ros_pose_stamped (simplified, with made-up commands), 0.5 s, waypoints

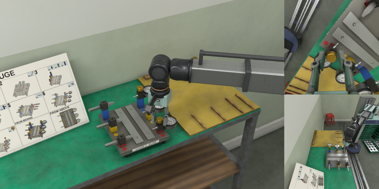R 641 -471 106, 0 0 -100, 64 -77 0, 33. Base. Camera 1103 341 926, -35 -72 -60, -89 45 -3
pose: {position: {x: 0.6412, y: -0.4711, z: 0.1055}, orientation: {x: 0.941, y: 0.338, z: 0.000, w: 0.001}}
gripper: {position: 0.0335}
base: {forward: 0.0000, left: 0.0000, turn_left: 0.000}

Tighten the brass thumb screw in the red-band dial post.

pose: {position: {x: 0.6412, y: -0.4711, z: 0.1054}, orientation: {x: 0.512, y: 0.859, z: 0.001, w: 0.001}}
base: {forward: 0.0001, left: 0.0000, turn_left: 0.000}
